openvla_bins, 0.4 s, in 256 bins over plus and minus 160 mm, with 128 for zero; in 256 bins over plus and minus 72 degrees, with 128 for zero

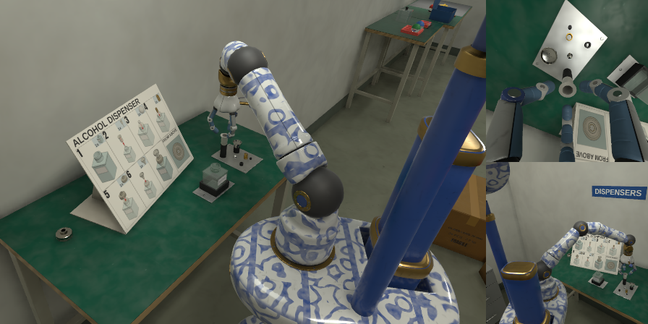R -65 -114 1329, -10 82 57, -49 46 -74, 45, tips 0 -30 146, 26 15 146, -26 15 146. Base. Camera 792, 10 -81 -57

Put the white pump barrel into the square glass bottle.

126 141 136 128 128 128 62 128 132 128 125 126 128 131 126 128 128 128 128
